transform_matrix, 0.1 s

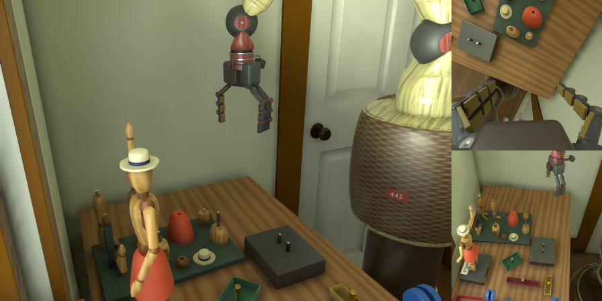R 354 -396 266, -1 0 -100, 0 -100 0, 132. Base. Camera 1151 206 577, -72 -60 -36, -63 77 -1
matrix: 1.000 0.000 -0.006 0.354 0.000 -1.000 0.002 -0.396 -0.006 -0.002 -1.000 0.266; gripper: 0.132
base: 0.000 0.000 0.000

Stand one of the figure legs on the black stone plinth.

matrix: 1.000 0.000 -0.003 0.353 0.000 -1.000 0.002 -0.396 -0.003 -0.002 -1.000 0.267
base: 0.021 -0.023 0.074
